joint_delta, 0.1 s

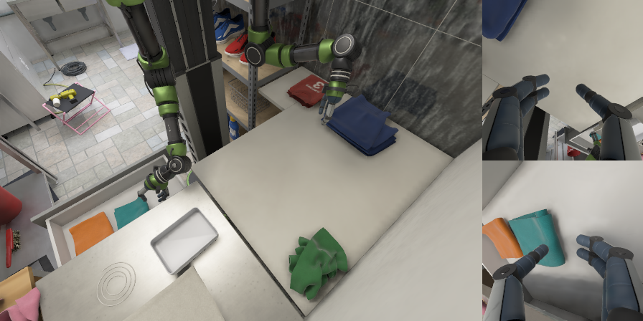R joints 25 -22 77 -74 -70 -59, 176 -441 823, -12 -42 -90, 26 86 -44, 42, tips 0 -30 146, 12 29 147, -12 29 147. L joints 16 -6 120 40 -95 125, 441 245 1095, 0 -7 -100, 65 -76 5, 40, tips 0 29 145, 12 -28 147, -12 -28 147. Torso joints 841. Base. Camera 757 -376 1710, -46 33 -82, 61 80 -2

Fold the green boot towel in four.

R546483594593489406499t500499500i500500500m500500500 L500500500500500500501t500500500i500500500m500500500 B500500500
